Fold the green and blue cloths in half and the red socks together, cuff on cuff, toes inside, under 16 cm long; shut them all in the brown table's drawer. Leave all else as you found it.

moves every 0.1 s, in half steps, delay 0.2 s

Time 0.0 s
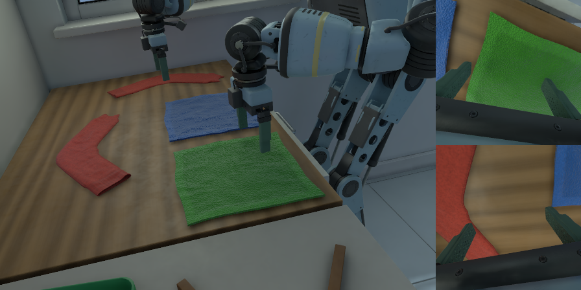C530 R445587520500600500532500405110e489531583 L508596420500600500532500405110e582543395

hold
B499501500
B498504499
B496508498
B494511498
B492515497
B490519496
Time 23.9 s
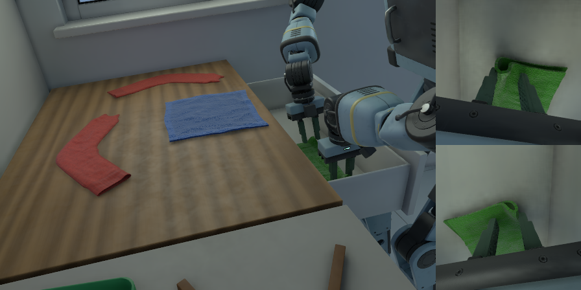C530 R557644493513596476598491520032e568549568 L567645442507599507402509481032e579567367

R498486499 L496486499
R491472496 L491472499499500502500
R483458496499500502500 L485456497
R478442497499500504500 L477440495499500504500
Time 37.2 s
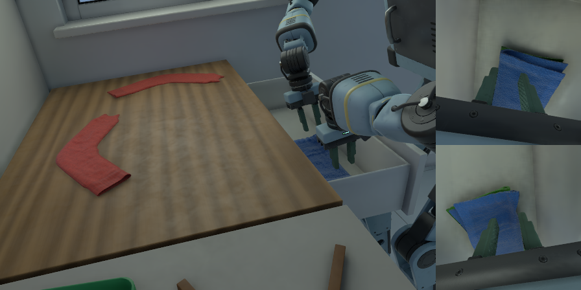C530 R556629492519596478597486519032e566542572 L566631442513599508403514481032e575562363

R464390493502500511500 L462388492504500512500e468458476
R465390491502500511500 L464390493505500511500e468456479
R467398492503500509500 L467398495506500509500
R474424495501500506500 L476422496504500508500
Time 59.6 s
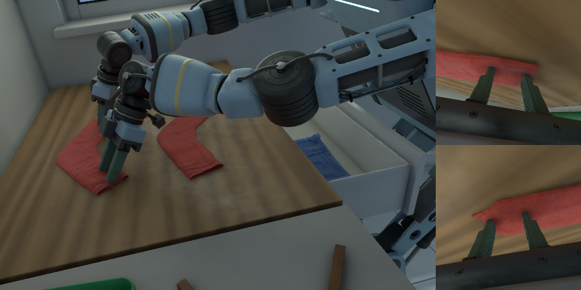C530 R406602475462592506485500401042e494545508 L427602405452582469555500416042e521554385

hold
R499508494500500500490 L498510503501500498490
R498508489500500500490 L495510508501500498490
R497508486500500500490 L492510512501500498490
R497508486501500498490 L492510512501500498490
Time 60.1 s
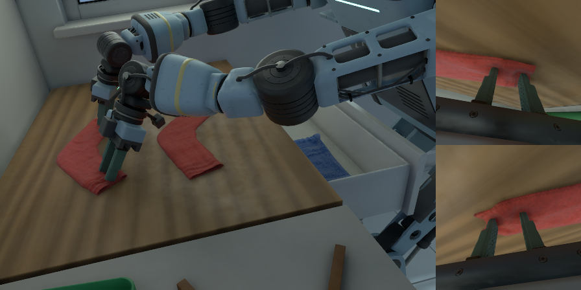C530 R406602474461592506485500401031e494545507 L427602405452582469555500416032e521553387

R497508486501500498490 L492510512501500498490
R497508486500500500490 L492510512504500498490
R497508491500500500492 L495510508504500498493
R498508496500500500494 L497510505501500498494
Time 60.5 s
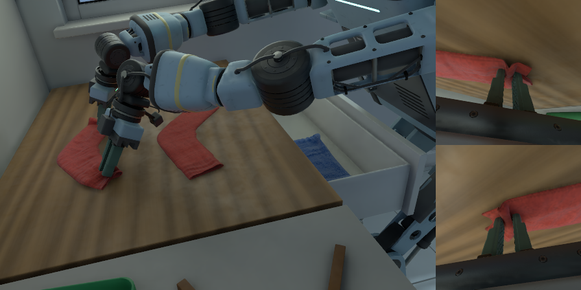C530 R406602471461592506485500401011e494544503 L425602408453583469555500416012e521551392

L500510500
hold
hold
R506496502 L506498499
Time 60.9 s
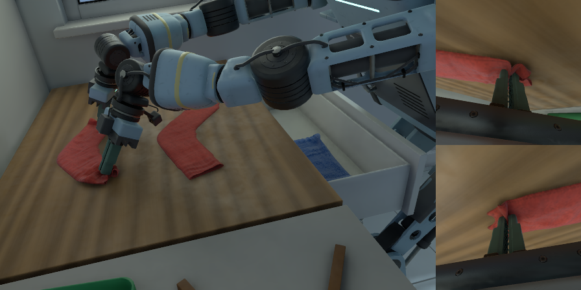C530 R405602470461592506485500401004e494544503 L425602408453582469555500416004e521550394

R513484502 L512484500
R525462502 L520460499
R539442502498500499500 L529440500
R546434504 L535432501
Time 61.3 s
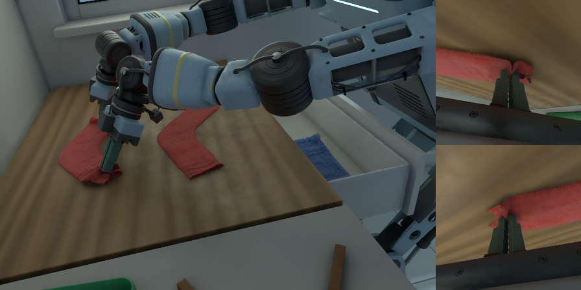C530 R408598471461592506485500401003e494543510 L427598409453583470555500416004e521552387

R548436503499500497500 L537434503
R559446505499504494500e505472551 L542446501502504497500e500490452
R572462507498508492500e508478550 L552462501504508491500
R585480508498512489500e510488550 L563480503506512487500
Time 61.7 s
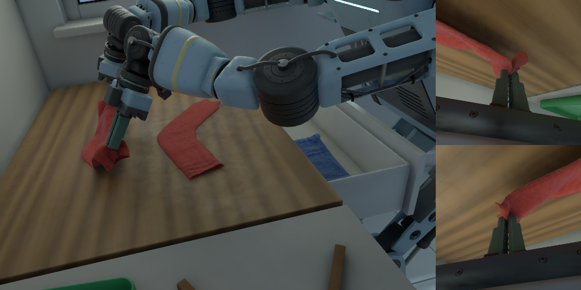C530 R419584471462592506484499401003e495538522 L436584409453583471554501416004e521550376

R595496508497516486500 L570494506507514486500
R602502509495516485500 L573502505507516483500
R602504509495516485500 L573504505507516483500
R603504510497518483500 L574506503508516481500
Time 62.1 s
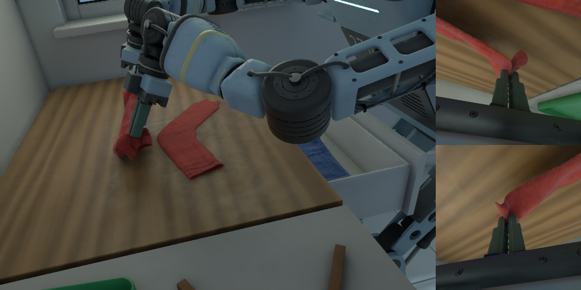C530 R439581473470595507474499404003e498537534 L451581410459589479545500410004e523554366

R602506509497518483500e515506536 L574508503507516483500e515508459
R593514508495514485500e516506534 L567514503507514486500e512492453
R583524509496512488500 L561524502506512487500e512486453
R564540508 L552540498504508491500e514490457
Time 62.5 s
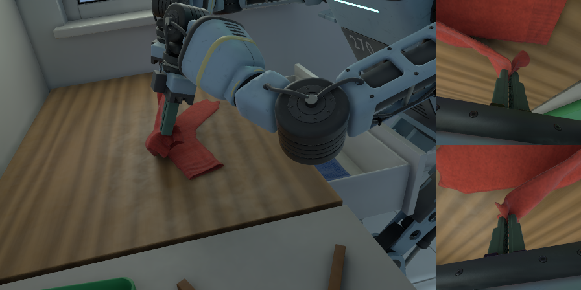C530 R461583476481598507462499407003e501539542 L466583410467594488534500406004e526556357

R548552507501502496500 L542552494e517504463
R536556504 L532556495e517520478
R525552502 L524552499e515526488
R514544497498502499500 L514546504
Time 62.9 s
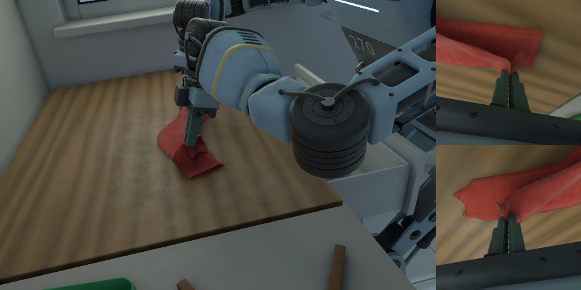C530 R472593477485599507460500409003e504544546 L476593410471595491531500405004e530557349

R508540496 L506538506
R502528494 L501528506
R501516496 L501518506
R499508497
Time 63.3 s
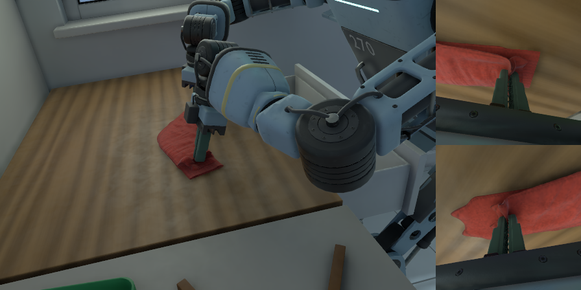C530 R474601476485599507459500409003e505548546 L478601411471595491530500405004e532561349

hold
hold
R501504503500500500540 L501506498501500498540
R503504507500500500540 L503506495501500498540
R507504512500500500540 L505504489500500500540
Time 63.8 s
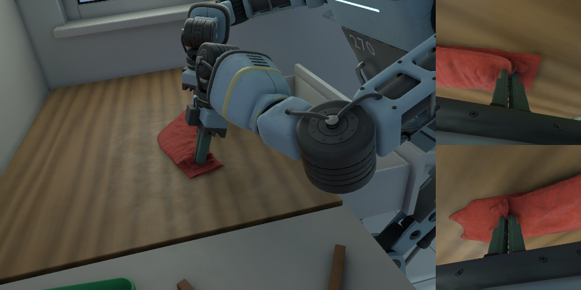C530 R474601476485599507459500409004e505548546 L478602411471595491531500405004e532561349

R507504514 L507504486
R508504517 L508504484
R508504520 L509502482
R508504520 L508502481
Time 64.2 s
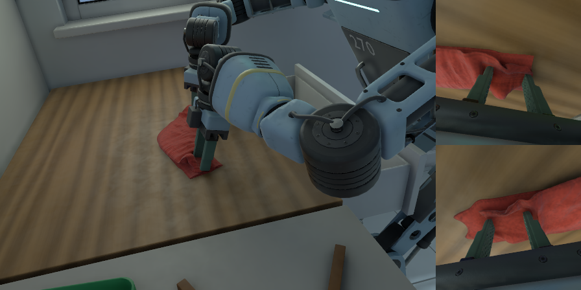C530 R475601478484599506459499409050e507548549 L479602409470595491530501405050e533562347

R506500516 L507498483
R505484511501498498500 L507482486499502497500
R503464502501498498508 L509464487499506497500
R497450486501494498500 L515450484498518499500
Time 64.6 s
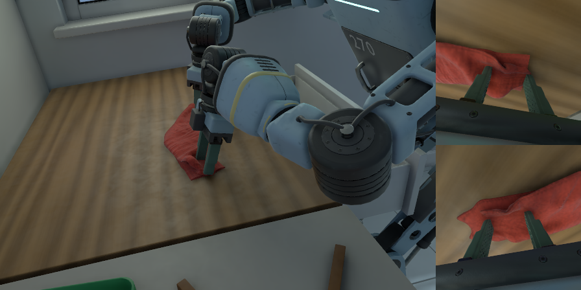C530 R477601482485599506459500409050e508547552 L481602405471595491530501405050e535562343

R495446468499490497500 L523446477499530497500e511466462
R492450454499486494500 L531452468499542494500e521466449
R490458446499482494500 L537460462499550494500e532472444
R489462440499482494500 L541464460499552494500e537476443
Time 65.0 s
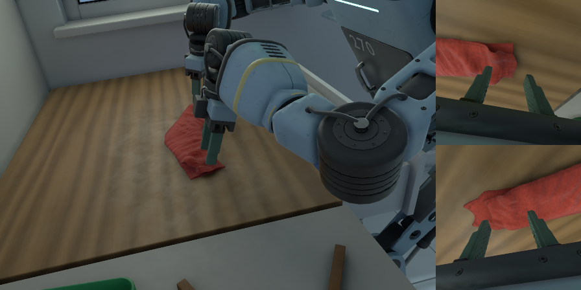C530 R476590478486599505464500407058e505543547 L485591401472596496514500401050e537555335

R491462441499482494500 L541464460499552494500e540476447
R491464441499482494500 L541464460499554494500e542476451
R490464443499482494500 L540464461499554494500e541476455
R489464445499482494500 L539468463497552493500e538478460
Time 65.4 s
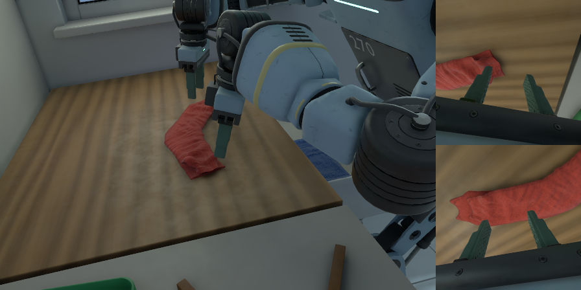C530 R474582465490599503478501402058e499539535 L494583392476597505474499403050e546550324

R491468448498484496500 L535470465499546494500
R495476461498488496500 L528478473499536494500
R495484475499492497500 L518486483499524497500
R496492488 L509492494
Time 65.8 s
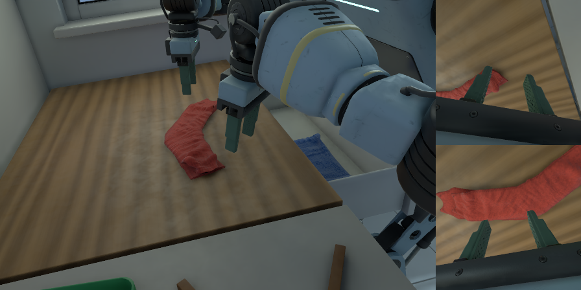C530 R472574453494600501490500400058e495536524 L502576384483598513441500420050e554546316

L501498498500502500500
hold
hold
R500504500
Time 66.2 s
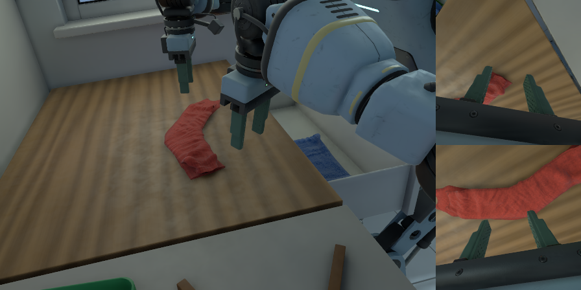C530 R472573451495600501493500400058e495535523 L504574383484598514435500424050e555545316

R499512502500498500500 L500500500
R496524502
R492540502
R490552501500498500500
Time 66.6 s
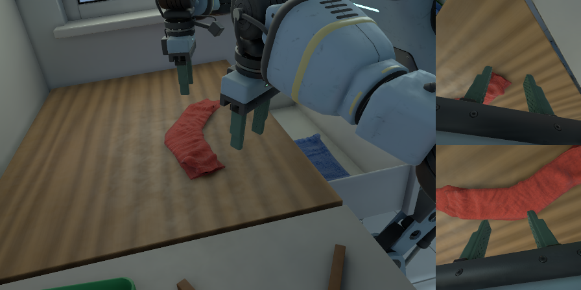C530 R471575451495600501494500400058e495537523 L504574383484598514435500424050e555545316

R488558500
R487560501499498502500
R487560501
R487556501500498500500
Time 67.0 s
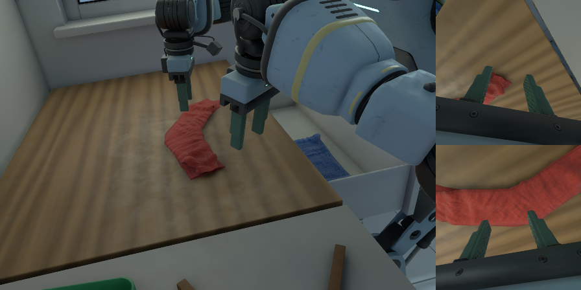C530 R469588451495600500495500400058e496543523 L504574383484598514435500424050e555545316

R489546502500496500500
R490542501
R492538502
R496530499
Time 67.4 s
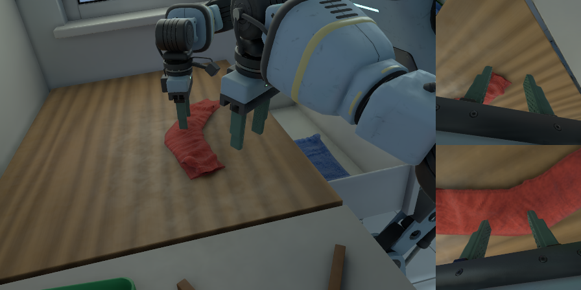C530 R466599451495600500497500400058e497548523 L504574383484598514435500424050e555545316

R497518501
R497512501
R498510499
R500508500
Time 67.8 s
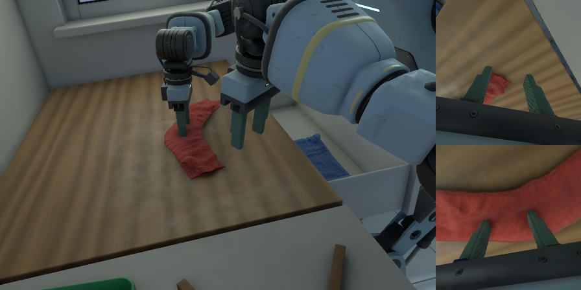C530 R466602451494600500497500400058e497550523 L504574383484598514435500424050e555545316

hold
hold
R498508492498500499490
R498508484498500499490
R499508480500500500490
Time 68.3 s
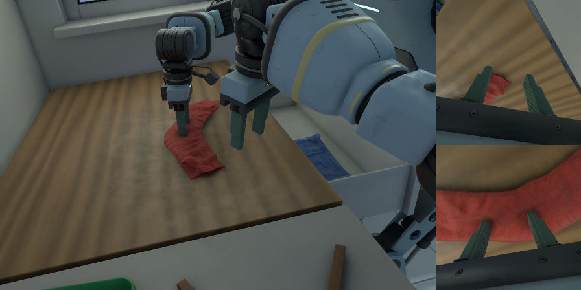C530 R466602451495600500497500400057e497550522 L504574383484598514435500424050e555545316

R500508478500500500490
R500508478500500500490
R500508481500500500490
R500508488500500500490
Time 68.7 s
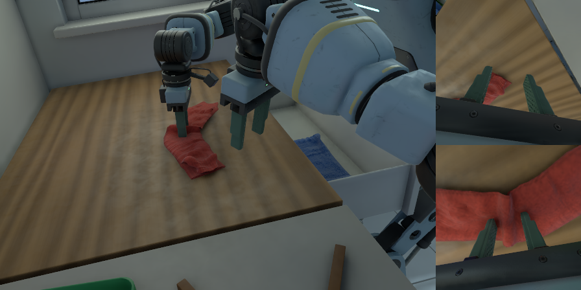C530 R465602447495600500497500400033e496550518 L504574383484598513435500424050e555545316

R501508496500500500490
R501508498500500500490
R500508500500500500490
R500508500498500499493
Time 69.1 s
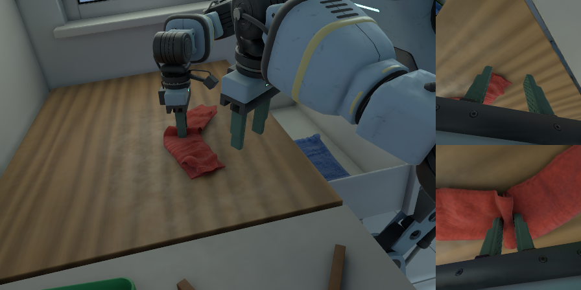C530 R465602445494600500497500400015e496550517 L504574383484598513435500424050e555545316

R502508501498500499495
hold
hold
hold
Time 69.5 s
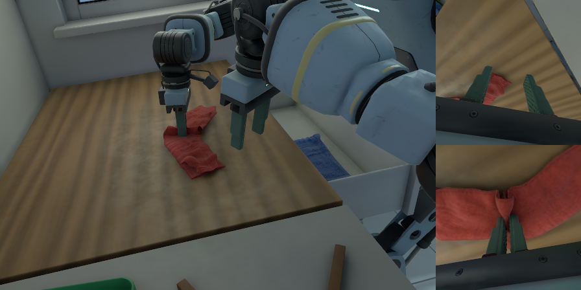C530 R465602445495600499498499400007e496550517 L504574383484598514435500424050e555545316

R500506500 L501500498
R501494496 L501500491
R502478489 L502498482
R502452479 L506496466500498500500
R500428474 L509496453
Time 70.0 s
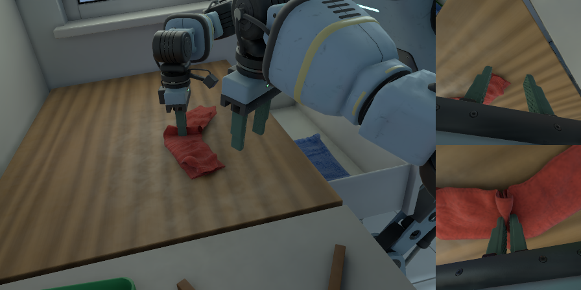C530 R465600444495600499498499400007e496550516 L504574381484598513435500424050e557545314

R501416469 L511496447500498500500
R503416466e489448462 L512496446500496500500
R502420461 L515496452500498500500
R500424452 L517498463
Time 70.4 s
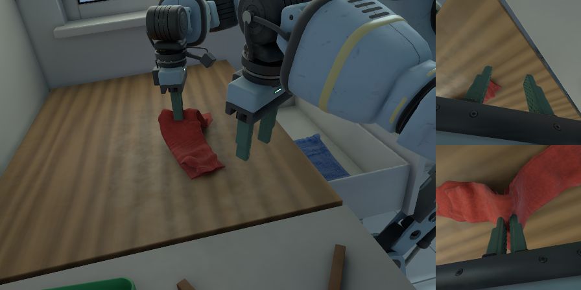C530 R466583437495600499498499400007e494541510 L506573370484598513437500423050e566544309

R501432441 L519498474498504499500
R503438433502500501500 L524500482498506499500
R503442430 L525500488500508500500
R503446430 L525500490500508500500
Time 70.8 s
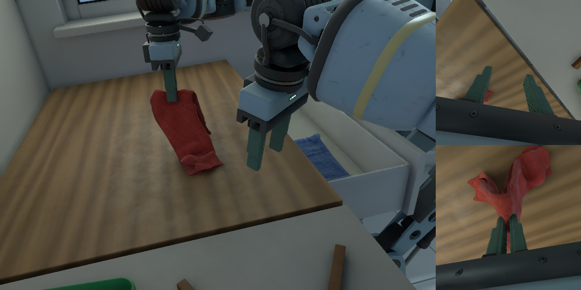C530 R466568425495600500498500400007e494532496 L511573363485598513435500424050e573542306

R501462443 L520500492500506500500
R500480460 L513500494500504500500
R498508484 L507500497
R499532509 L503500499
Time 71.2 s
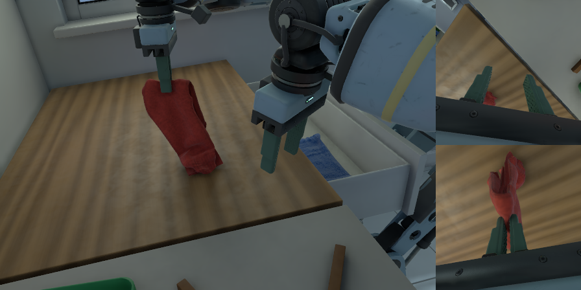C530 R467559412495600500498500400007e498525481 L515573362485598514431500428050e578542304

R498550532e486528543
R499558549
R499560557 L500500500
R499560559
